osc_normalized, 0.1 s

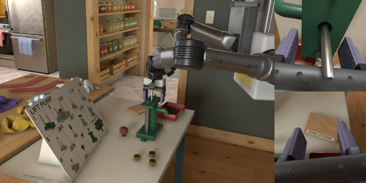R 494 -213 213, 75 -25 -62, -32 -95 0, 57. L 505 28 159, 0 0 -100, 94 -33 1, 74. Base. Camera 534 1226 617, 4 -94 -33, -100 -5 3

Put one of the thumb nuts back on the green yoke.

[0.000, 0.000, 0.000, 0.000, 0.000, 0.000, -0.22, 0.000, 0.000, 0.035, 0.000, 0.000, 0.000, -0.57, 0.000, 0.000, 0.000]
